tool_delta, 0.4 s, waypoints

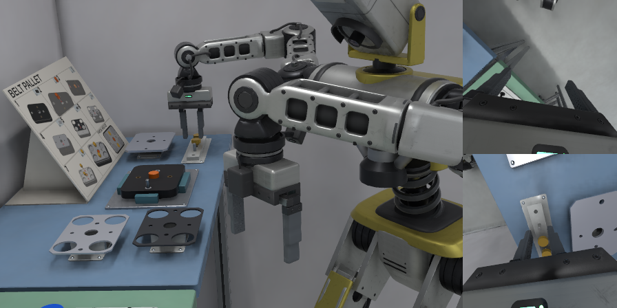R -126 459 1562, 0 100 0, -100 0 8, 30. L 24 391 788, 0 100 0, 59 0 -81, 110. Base. Camera 1373, -2 32 95, 100 5 0

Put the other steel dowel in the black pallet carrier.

R500499526 B500500500
